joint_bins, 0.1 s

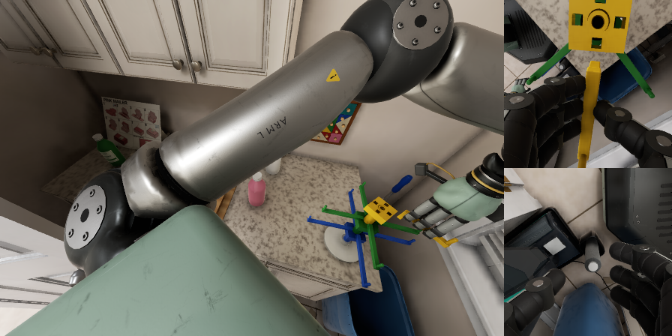R joints 12 30 -123 50 4 -18 27, 61 -327 558, -1 0 -100, 0 100 0, 40, tips 0 -30 145, 23 28 146, 0 28 146, -23 28 146. L joints 122 -17 -121 64 -69 48 -25, 533 -120 1263, -5 3 -100, 96 -26 -6, 6, tips 0 13 144, 23 -10 147, 0 -10 146, -23 -11 146. Torso joints 937. Base. Head 45 48. Camera 110 52 1662, 47 47 -74, 70 -71 0

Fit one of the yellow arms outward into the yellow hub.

128 128 128 128 128 128 128 81 128 128 128 128 128 128 128 128 128 128 128 128 128 128 128 129 128 128 128 0 128 128 128 128 128 128 128 128 128 128 128 128 128 128 128 128 128 128
